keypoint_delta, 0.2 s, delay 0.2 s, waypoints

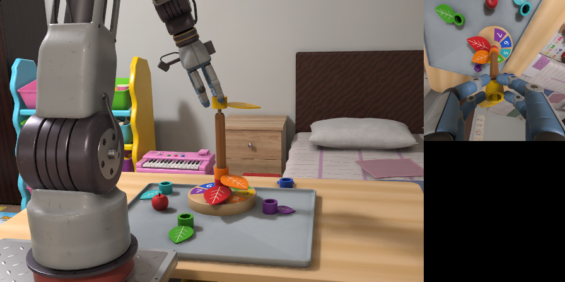R -8 219 1279, 34 94 7, -18 -1 98, 9, tips 18 -14 143, 18 11 143, -18 24 146, -18 -23 146. Base. Camera 504, -1 25 97, 100 3 0

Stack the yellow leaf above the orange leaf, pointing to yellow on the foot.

R500529501498500503500500494t500500500i500499499m500486496r500513496 B500500500
